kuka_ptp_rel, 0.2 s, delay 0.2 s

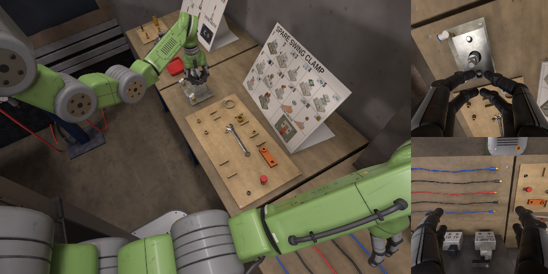R joints 14 10 71 34 117 151 13, 561 -320 270, 0 0 -100, 0 100 0, 126, tips 18 -74 147, 18 74 147, -18 74 147, -18 -74 147. L joints 26 19 29 50 138 122 -86, 543 423 101, 0 0 -100, 95 -31 0, 14, tips 19 15 145, 18 -15 145, -18 -8 143, -18 8 144. Torso joints 813. Base. Camera 299 -316 817, 15 53 -83, 88 -46 -14

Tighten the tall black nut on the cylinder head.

L: PTP_REL {A1 -0.01, A2 3.41, A3 -3.98, A4 -0.04, A5 0.43, A6 -0.75, A7 25.75}
L: GRIP(13.3)
